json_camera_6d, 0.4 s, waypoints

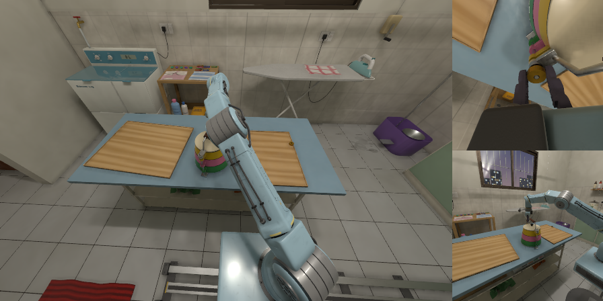R -34 -157 805, 1 68 73, -69 53 -49, 26. Base. Camera 675, 0 -67 -74
{"arm": {"position": [-0.034, -0.157, 0.805], "rotation": [0.723, 0.504, -0.472, -0.691, 0.533, -0.488], "gripper": 0.026}, "base": [0.000, 0.000, 0.000]}

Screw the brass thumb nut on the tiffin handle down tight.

{"arm": {"position": [-0.033, -0.157, 0.805], "rotation": [0.723, 0.504, -0.472, -0.691, 0.533, -0.488], "gripper": 0.041}, "base": [0.000, 0.000, 0.000]}
